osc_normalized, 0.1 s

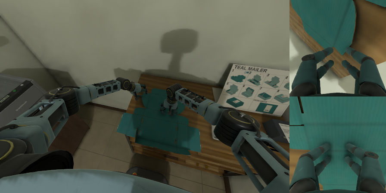R 533 -49 878, 0 -1 -100, -1 100 -1, 37, tips 19 -26 131, 19 27 131, -19 25 131, -19 -26 131. L 630 153 917, 46 -44 -77, -28 75 -60, 29, tips 18 27 133, 19 -18 131, -19 -18 131, -19 18 131. Base. Camera 121 22 1547, 59 14 -79, 23 -97 0

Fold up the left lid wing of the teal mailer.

[0.000, 0.000, 0.000, 0.000, 0.000, 0.000, 0.37, 0.000, 0.000, 0.000, 0.000, 0.000, 0.000, 0.000, 0.000, 0.000, 0.000, 0.000, 0.000, 0.000, -0.004, 0.005, 0.000, 0.000, 0.000, 0.80, 0.000, -0.010, -0.001, 0.000, 0.000, 0.000, 0.000, 0.000, 0.000, 0.000, 0.000, 0.000, 0.000, 0.000, 0.000]
